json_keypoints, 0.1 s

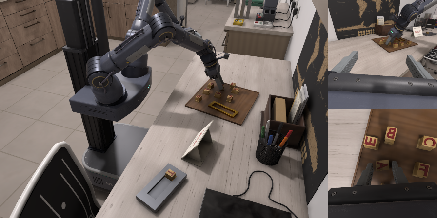R 565 132 781, 49 5 -87, 9 -100 0, 42. L 326 446 887, 71 -70 -7, -70 -71 -5, 110. Base. Camera 643 -1006 1450, -27 75 -60, 95 32 -1
{"right": {"points": [506.6, 126.2, 885.8, 562.3, 162.4, 781.2, 567.9, 100.9, 781.1]}, "left": {"points": [240.5, 530.2, 895.6, 279.9, 400.0, 883.8, 371.4, 492.1, 890.3]}, "base": [0.0, 0.0, 0.000]}

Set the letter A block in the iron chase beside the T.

{"right": {"points": [506.3, 126.1, 885.8, 564.0, 142.6, 781.3, 566.0, 120.9, 781.3]}, "left": {"points": [240.7, 530.2, 895.5, 280.1, 400.1, 883.6, 371.7, 492.2, 890.3]}}
